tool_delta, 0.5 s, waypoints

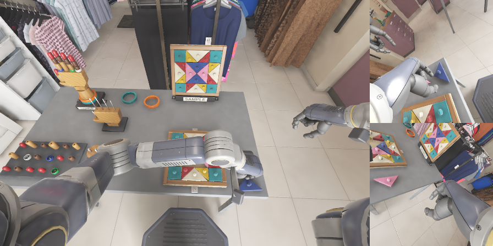R 400 466 295, 0 100 0, -54 0 84, 15, tips 15 26 124, 15 68 125, 7 44 75, -10 40 66, -21 39 60. L 191 547 160, -1 100 0, -100 -1 -8, 14, tips 14 -26 125, 15 -68 126, 6 -43 74, -10 -40 66, -22 -40 59. Base. Head 2 55. Camera 618, 0 82 57, 100 0 0

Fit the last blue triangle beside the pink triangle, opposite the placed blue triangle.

R500500500500500500501t500500500i500500500m500500500l500500500 L512460522501500502501t500500500i500500500m500500500r500500500l500500500 B500500500
